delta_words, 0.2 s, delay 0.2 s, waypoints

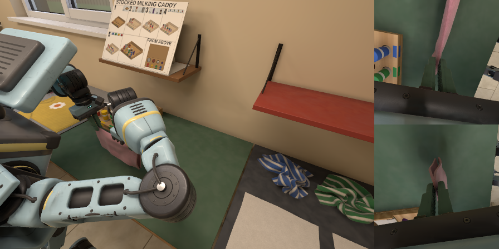R -184 454 497, -4 99 15, -53 11 -84, 7. L -361 455 611, 17 99 3, -54 12 -83, 6. Base. Camera 607, 3 57 82, 100 -5 0

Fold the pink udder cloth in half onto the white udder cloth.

R left 32 up 32 away 40 tipaway 7 ccw 1 tipright 2 open 1 L left 33 up 33 away 37 tipaway 5 tipright 5 open 1 B500500500
